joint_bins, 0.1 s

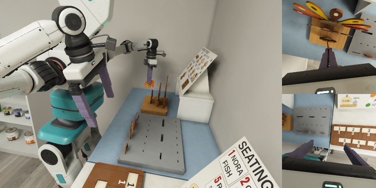R joints 133 83 -92 125 -57 102 -129, 314 -294 280, 17 26 -95, 3 -97 -25, 128. L joints 111 81 -94 121 -78 101 -112, 348 362 162, 0 -1 -100, 44 -90 1, 3. Torso joints 381. Base. Camera 529 -724 531, -19 90 -39, 97 24 7

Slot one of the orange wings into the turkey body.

128 128 128 128 128 128 128 255 126 131 129 124 126 129 106 0 128 128 128 128
